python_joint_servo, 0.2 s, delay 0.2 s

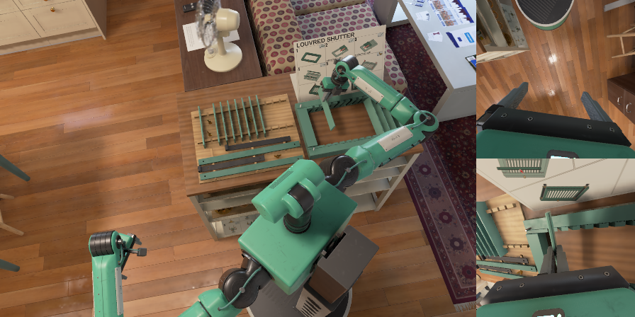R joints 118 112 -113 105 -83 86 34, 367 -626 119, 19 26 -95, -59 -74 -32, 6. L joints 111 82 -90 121 -76 106 -114, 420 424 274, 0 0 -100, -43 90 0, 110. Torso joints 610. Base. Camera -123 295 1504, 38 -28 -88, -73 -67 -10
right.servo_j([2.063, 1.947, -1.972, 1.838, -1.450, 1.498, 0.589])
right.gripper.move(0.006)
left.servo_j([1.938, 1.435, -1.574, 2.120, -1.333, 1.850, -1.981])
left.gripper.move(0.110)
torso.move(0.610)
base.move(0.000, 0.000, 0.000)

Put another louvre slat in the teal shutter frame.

right.servo_j([2.076, 2.130, -1.876, 1.675, -1.375, 1.617, 0.278])
right.gripper.move(0.000)
left.servo_j([1.938, 1.434, -1.575, 2.119, -1.334, 1.850, -1.981])
